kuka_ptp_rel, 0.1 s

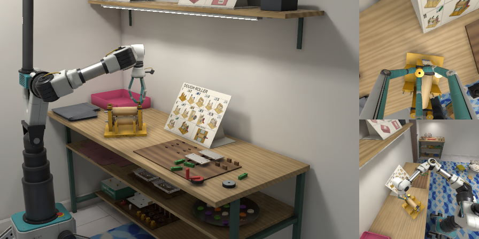R joints 118 23 -103 95 110 -85 -152, 618 -35 976, 0 0 -100, -76 -65 0, 20, tips 0 -15 200, 15 9 199, -15 8 199. Torso joints 272. Base. Camera -553 -2363 1663, 50 81 -29, 85 -53 -1

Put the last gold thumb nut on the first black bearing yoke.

PTP_REL {A1 -0.17, A2 0.03, A3 -0.06, A4 0.09, A5 -0.17, A6 0.14, A7 0.05}
GRIP(5.0)
